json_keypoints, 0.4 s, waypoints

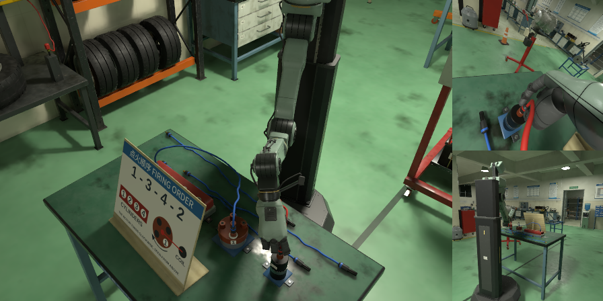R 767 210 937, -4 13 -99, 93 37 1, 0, tips 12 45 145, 35 65 148, 8 54 76, -14 51 68. Base. Camera 1470 390 1920, -68 -35 -64, -45 89 -1
{"arm": {"points": [772.3, 193.7, 1056.0, 758.1, 206.0, 937.1, 776.7, 213.4, 937.3], "thumb": [12.0, 45.5, 145.5], "index": [34.9, 64.5, 148.0], "middle": [8.1, 53.8, 76.1], "ring": [-13.5, 51.3, 68.0]}, "base": [0.0, 0.0, 0.000]}

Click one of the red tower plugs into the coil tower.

{"arm": {"points": [774.5, 196.9, 1039.1, 759.2, 208.7, 920.3, 777.7, 216.2, 920.3], "thumb": [22.6, 69.8, 136.8], "index": [26.2, 44.5, 138.3], "ring": [-13.5, 50.8, 68.3]}, "base": [-0.1, 0.0, 0.002]}
